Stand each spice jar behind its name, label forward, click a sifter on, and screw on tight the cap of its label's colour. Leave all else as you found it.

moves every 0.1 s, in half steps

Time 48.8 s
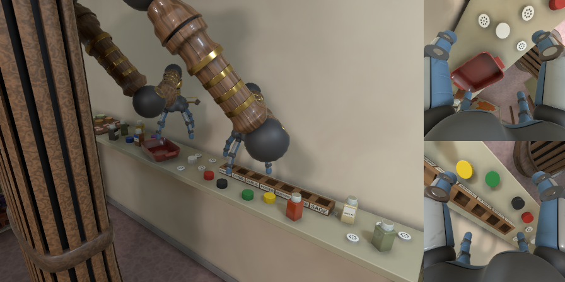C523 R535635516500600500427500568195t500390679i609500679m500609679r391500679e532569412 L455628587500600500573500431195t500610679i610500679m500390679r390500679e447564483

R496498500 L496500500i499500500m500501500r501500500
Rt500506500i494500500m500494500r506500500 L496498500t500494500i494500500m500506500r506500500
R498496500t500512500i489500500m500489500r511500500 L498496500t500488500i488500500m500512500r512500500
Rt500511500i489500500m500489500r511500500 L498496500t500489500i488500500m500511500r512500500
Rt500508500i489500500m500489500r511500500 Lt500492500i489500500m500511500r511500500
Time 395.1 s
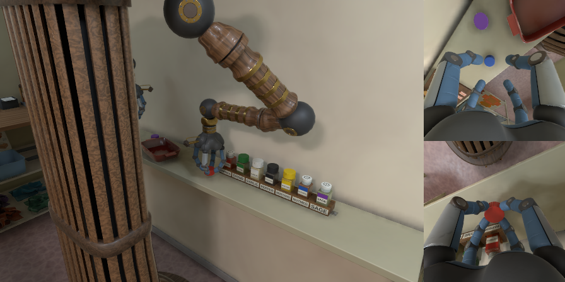C523 R498655541500600500525500597041t500470678i530500678m500530678r470500679e566572464 L388626643500600500577500436075t500547679i547500679m500453679r453500679e314562569

R517416506500446502500e551428541
R521412511500430500500e556410551
R523416511500424500500e550404549
R523426511500424500500e545406542
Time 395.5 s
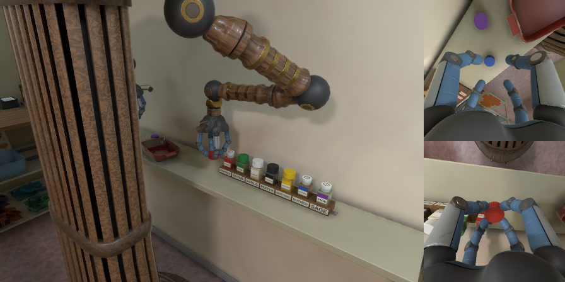C523 R503636544500600501473499596041t500470678i530500678m500530678r470500679e578554473 L388626643500600500577500436075t500547679i547500679m500453679r453500679e314562569

R523452509500424500500
R525476509498422500500
R525490509498422500500
R525496511500424502500
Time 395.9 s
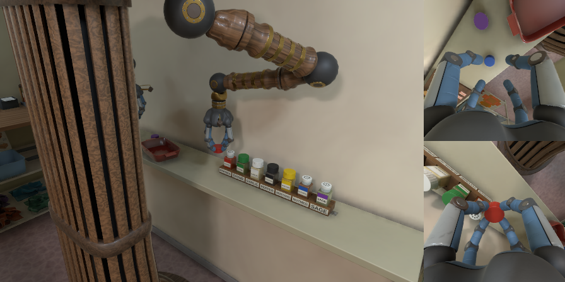C523 R508631547500600500423500564041t500470678i530500678m500530678r470500679e584537480 L388626643500600500577500436075t500547679i547500679m500453679r453500679e314563569

R525500511500424502500e513440526
R523500509500422500500e511438528
R523498509500422500500e507444525
R523498509500424500500e505448523
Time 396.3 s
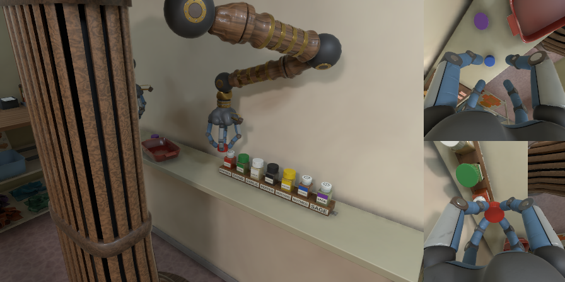C523 R513632550500600499400500509041t500470678i530500678m500530678r470500679e586524486 L388626643500600500577500436075t500547679i547500679m500453679r453500679e314562569

R523498509500424500500e503450523
R525498509502422500500e502450520
R525500509502422500500
R523498509500424500500
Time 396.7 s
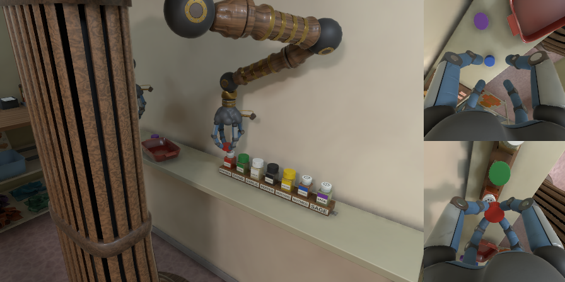C523 R519632552500600500413500451041t500470678i530500678m500530678r470500679e587513490 L388626643500600500577500436075t500547679i547500679m500453679r453500679e314562569

R521498509500430500500
R517498508500440500500
R512498503500460500500
R506498499500480500500
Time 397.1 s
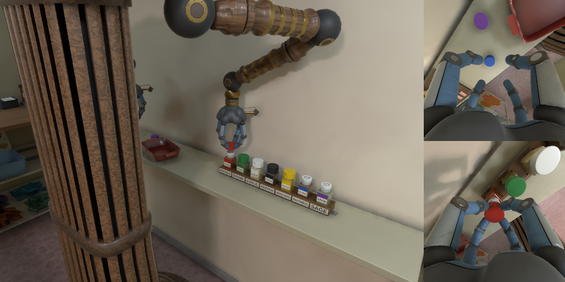C523 R522631554500600499438499421041t500470678i530500678m500530678r470500679e586506493 L388626643500600500577500436075t500547679i547500679m500453679r453500679e314562569

Rt500513494i480499491m501482491r521500490
hold
hold
hold
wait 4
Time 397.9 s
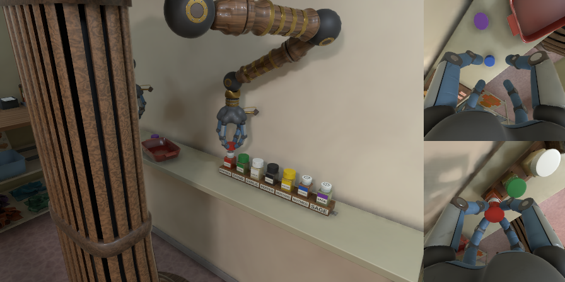C523 R522631554500600499439499420041t500470678i530500679m500530678r470500679e586506494 L388626643500600500577500436075t500547679i547500679m500453679r453500679e314562569

R500504498
R500512498
R500520500e495510509
R500524500
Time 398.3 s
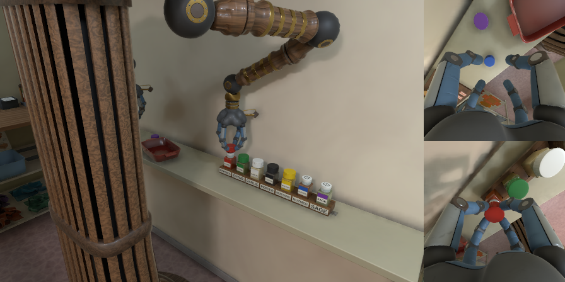C523 R522635555500600499439499421041t500470678i530500679m500530678r470500679e586508494 L388626643500600500577500436075t500547679i547500679m500453679r453500679e314562569

R500526498
R500526496
R500520496
R500512496502502500500
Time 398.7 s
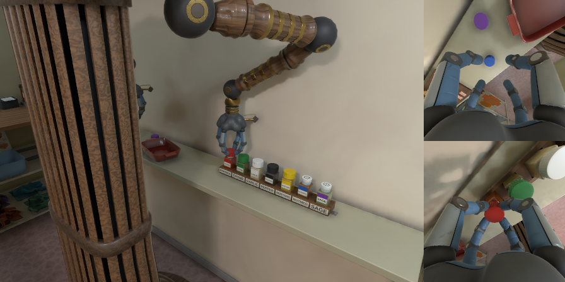C523 R522640555500600499439499421041t500470678i530500679m500530678r471500679e585512495 L388626643500600500577500436075t500547679i547500679m500453679r453500679e314562569

R500504498502524500500
R500504498500550500500
R500504498500574500500e503540478
R500504498500594500500i479501490r520498490
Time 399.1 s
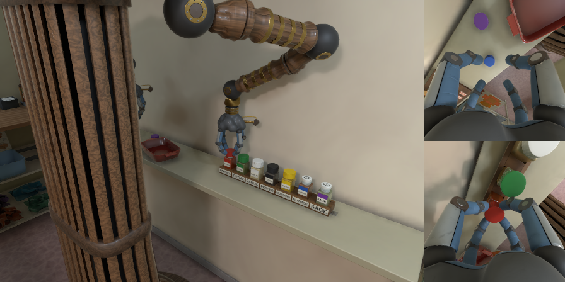C523 R522640555500600500411500454041t500470678i530499679m501530678r471500678e586517491 L388626643500600500577500436075t500547679i547500679m500453679r453500679e314562569

R502504498500602500500e502552468
R502504496500604500500
R500504496500604500500
R500504496502604500500e495560463
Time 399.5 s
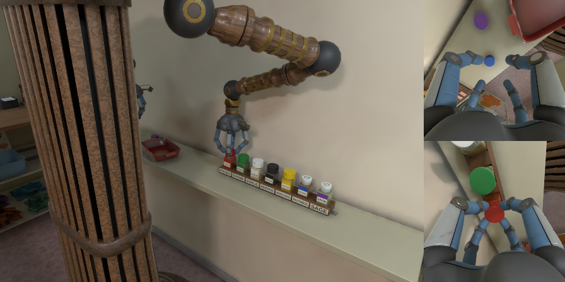C523 R522640555499600500405500531041t500470678i530500679m501530678r471500678e586529483 L388626643500600500577500436075t500547679i547500679m500453679r453500679e314562569

R502504498502604500500
R502504498500604500500
R502504498500604500500e482564468
R500504496500604500500
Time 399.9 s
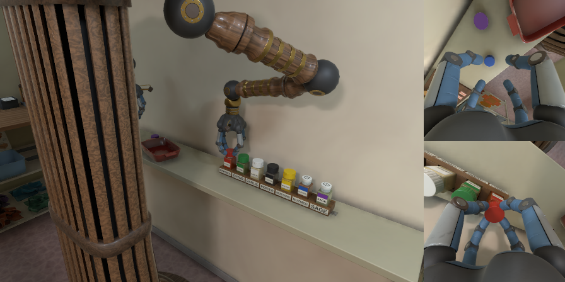C523 R522640555499600500456500590041t500470678i530500679m501530678r471500678e584542475 L388626643500600500577500436075t500547679i547500679m500453679r453500679e314563569

R502504496500604500500
R502504498500604498500e472566468
R500504498500604498500
R500504496500604500500
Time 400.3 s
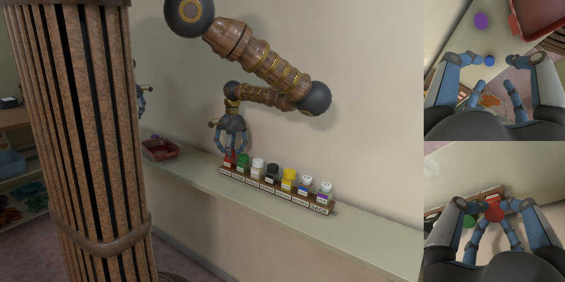C523 R522641554500600500533500594041t500470678i530499679m501530678r471500678e577557467 L388626643500600500577500436075t500547679i547500679m500453679r453500679e314562569

R500504496502604500500e458568469
R502504496500602498500
R500504498500602498500
R500504498500604498500m499482491r520498491e440568476
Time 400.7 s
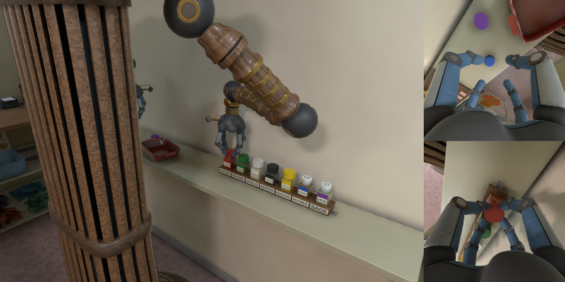C523 R522641554500600500590500543040t500470678i530500679m500530678r471500678e567572460 L388626643500600500577500436075t500547679i547500679m500453679r453500679e314562569

R500504498500604498500
R500504498500600498500e434562484
R500504496500584498500
R502504496500564498500
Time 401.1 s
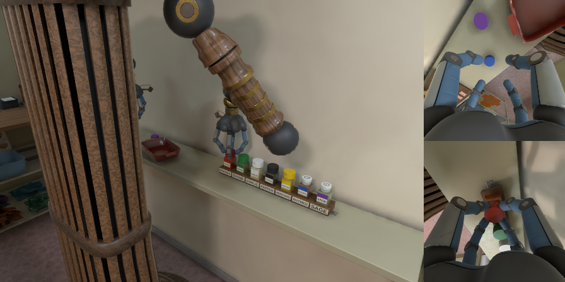C523 R522641554500600500597500476040t500470678i530500678m500530678r470499679e553585456 L388626643500600500577500436075t500547679i547500679m500453679r453500679e314562569

R502502498500536498500
hold
hold
Rt500510495i485500493m501486494r516499493
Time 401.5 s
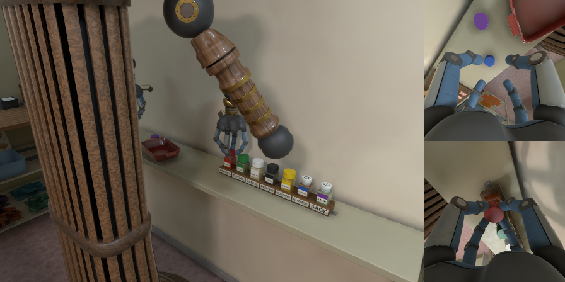C523 R522641554500600500594500466041t500470678i530500678m499530678r470499679e549588456 L388626643500600500577500436075t500547679i547500679m500453679r453500679e314562569

R500498496500498500500t500503498i495500498m500495498r505500498e510494503
R500492496500486500500t500499500i501500500m500501500r499500500
R500486498502470500500t500499500i501500500m500501500r499500500
R500484498502438500500t500499500i501500500m500501500r499500500
